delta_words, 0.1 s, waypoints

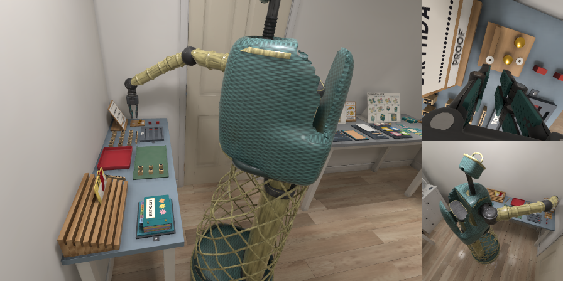R -527 695 1529, 1 100 -1, 97 0 26, 20. Base. Camera 1596, 4 50 87, 100 -8 0

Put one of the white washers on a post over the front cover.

R left 14 down 28 away 11 tipaway 1 tipleft 1 B500500501
